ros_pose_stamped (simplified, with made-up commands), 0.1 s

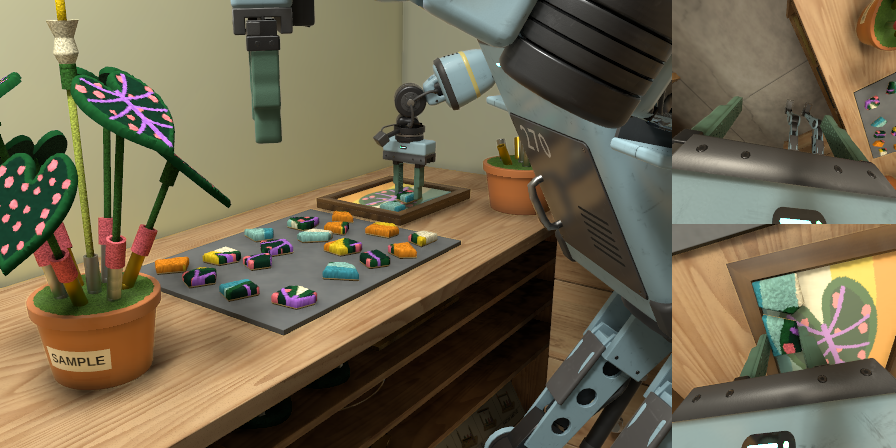R 168 -624 52, 1 0 -100, 70 -72 1, 40. L 512 305 373, -1 -1 -100, 0 -100 1, 110. Base. Camera 532 955 470, -12 -95 -29, -99 13 -2
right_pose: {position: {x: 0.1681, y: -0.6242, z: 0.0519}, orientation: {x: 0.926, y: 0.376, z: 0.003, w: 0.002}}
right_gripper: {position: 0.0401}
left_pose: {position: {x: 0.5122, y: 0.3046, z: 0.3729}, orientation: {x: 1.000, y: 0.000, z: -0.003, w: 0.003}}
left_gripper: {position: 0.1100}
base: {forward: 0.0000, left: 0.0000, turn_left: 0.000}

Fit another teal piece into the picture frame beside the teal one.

right_pose: {position: {x: 0.1691, y: -0.6250, z: 0.0419}, orientation: {x: 0.926, y: 0.376, z: -0.008, w: -0.021}}
right_gripper: {position: 0.0302}
base: {forward: -0.0001, left: 0.0002, turn_left: 0.000}
